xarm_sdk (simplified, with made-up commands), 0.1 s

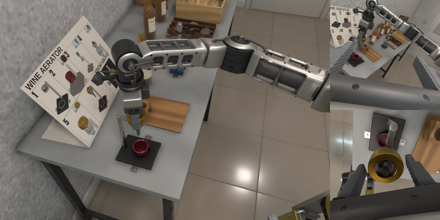R 574 -276 208, 0 0 -100, 18 -98 0, 71. L 370 95 395, 27 -96 -7, -94 -28 19, 110. Base. Camera 452 206 785, 5 -66 -75, -100 -6 -1
right.set_servo_cartesian([574.4, -275.6, 207.8, 179.9, 0.2, 10.6])
right.set_gripper_position(550)
left.set_servo_cartesian([370.4, 95.1, 394.5, 110.2, -78.4, -4.0])
left.set_gripper_position(850)
base.move(0.0, 0.0, 0.0)

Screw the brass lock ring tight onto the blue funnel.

right.set_servo_cartesian([574.4, -275.8, 207.8, 180.2, -0.2, 37.1])
